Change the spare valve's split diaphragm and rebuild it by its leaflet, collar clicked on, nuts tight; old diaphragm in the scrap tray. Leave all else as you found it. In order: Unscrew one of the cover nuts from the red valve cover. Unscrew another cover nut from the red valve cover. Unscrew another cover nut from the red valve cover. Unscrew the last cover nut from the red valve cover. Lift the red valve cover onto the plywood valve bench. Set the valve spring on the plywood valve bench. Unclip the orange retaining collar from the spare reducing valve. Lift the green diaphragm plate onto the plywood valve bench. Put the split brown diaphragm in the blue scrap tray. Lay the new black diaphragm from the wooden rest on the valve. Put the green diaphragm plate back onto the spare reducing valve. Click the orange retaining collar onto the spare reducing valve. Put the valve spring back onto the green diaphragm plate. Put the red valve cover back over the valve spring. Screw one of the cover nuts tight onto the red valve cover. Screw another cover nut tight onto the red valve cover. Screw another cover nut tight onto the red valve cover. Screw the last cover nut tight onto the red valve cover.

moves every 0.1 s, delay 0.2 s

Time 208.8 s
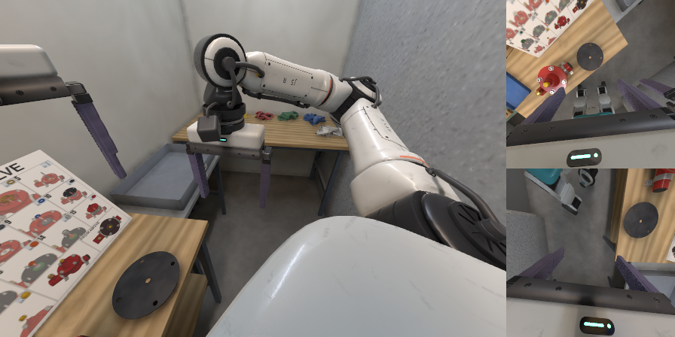C536 R485570322500600499403501523128e551524350 L430543296500600500562500579128e421488222 E448536

B500500573
B500500569
B500500563
B500500557
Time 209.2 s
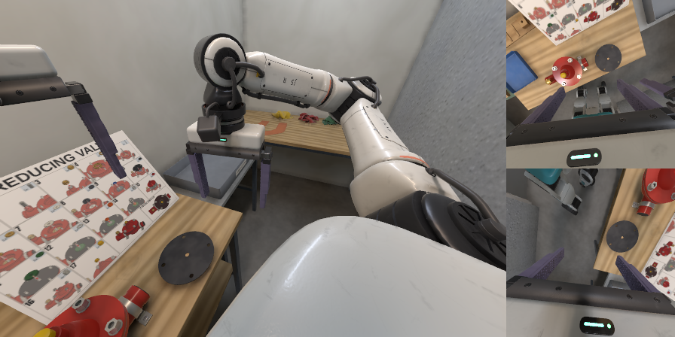C536 R485570322500600500403501523128e551524350 L430543296500600500562500578128e421488222 E448536

B500500552
B500500545
B500500538
R501500500 L501500501 B500500530
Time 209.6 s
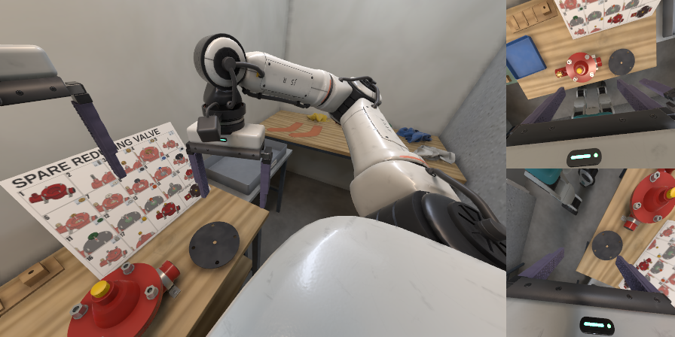C536 R485570322500600500403500523128e551524350 L430543296500600500562500579128e421488222 E448536

B500500522
B500500514
R501500501 L501500501
hold
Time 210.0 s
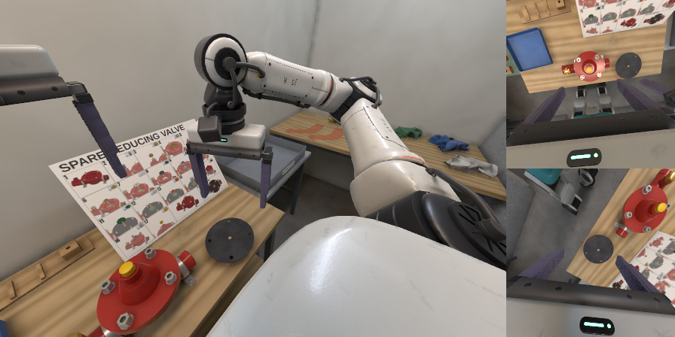C536 R485570322500600500403500523128e552524350 L430543296500600500562500579128e421488222 E448536

hold
hold
hold
E501500
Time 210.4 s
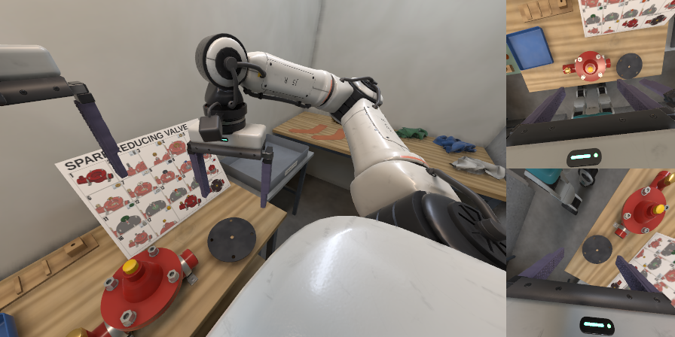C536 R485570322500600500403500523128e552524350 L430543296500600500562500578128e421488222 E448536

E515504
E543510
E577519
E608526
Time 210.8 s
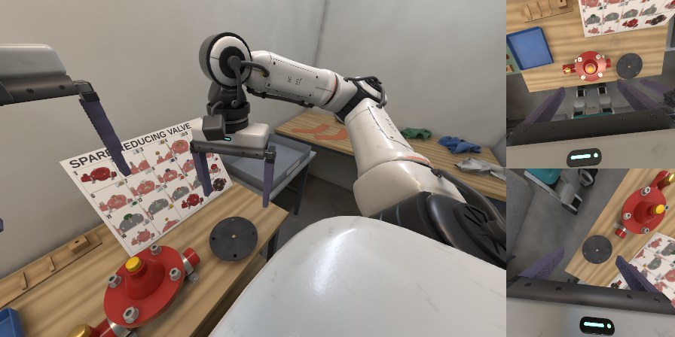C536 R486570322500600500403500524128e553524349 L431543297500600500563500578128e421488224 E449536

E628531
E633532
E622529
E596523
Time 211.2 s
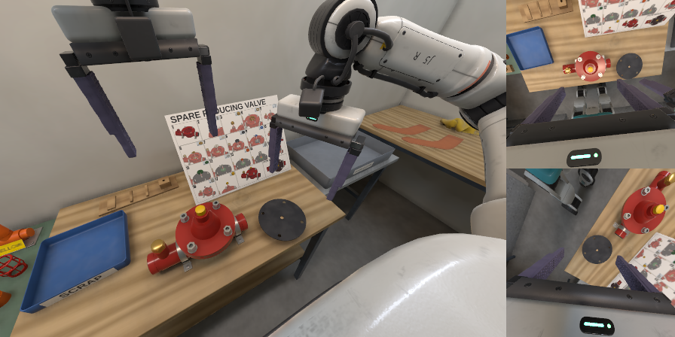C542 R529568318500600500425500566128e601522311 L468540321500600500591500540128e426486260 E476542

E560514
hold
hold
hold
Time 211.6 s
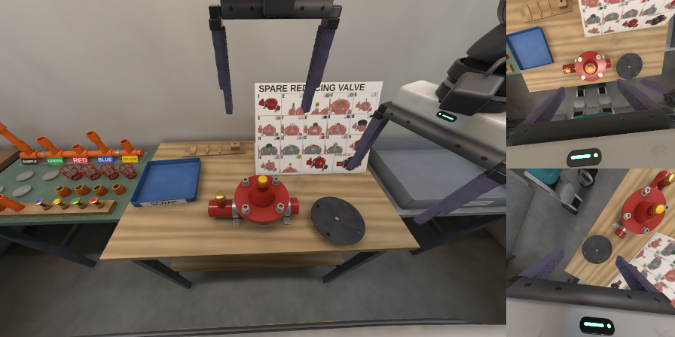C548 R560566300500600500456500590128e623520265 L504539326500600500600500502128e442485286 E499548

hold
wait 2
R493501501500500500460 L493503499
R484503502500500500460 L483506498
R470506504500499500460 L468510497
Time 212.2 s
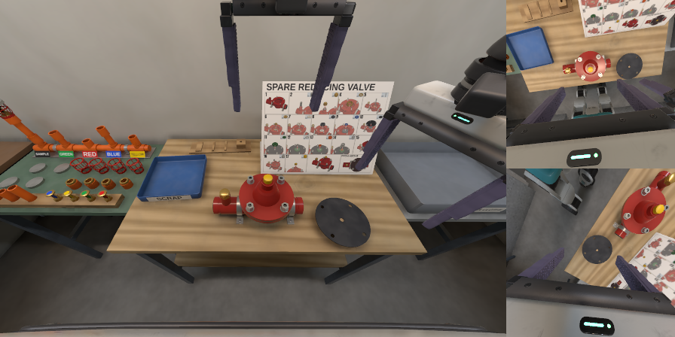C548 R561566298500600500458500591128e624520263 L506539325500600500600500500128e443485287 E500548

R459508506 L457514496
R452508507500499500500 L451516496e451501494
R450509507500498500460 L450516495e452502492
R450509508500498501460 L450516494e453505490
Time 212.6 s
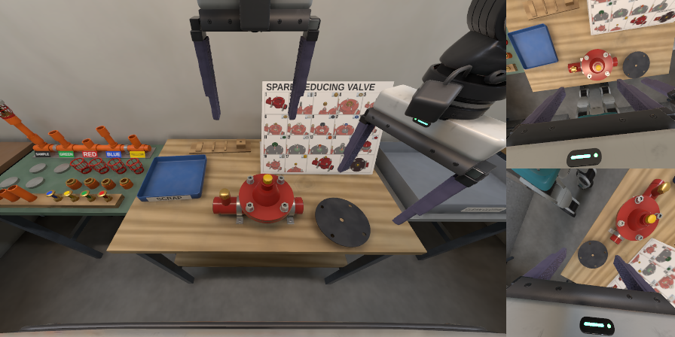C548 R549569300500600500457500590107e617517273 L494543324500600500600500500128e429484287 E500548

R450510508501499501460 L449516495e454509489
R449511507501499501500 L448517495e455512487
R449512508500498501500 L448517495e457513485
R452516509500498500500 L450517495e460515483
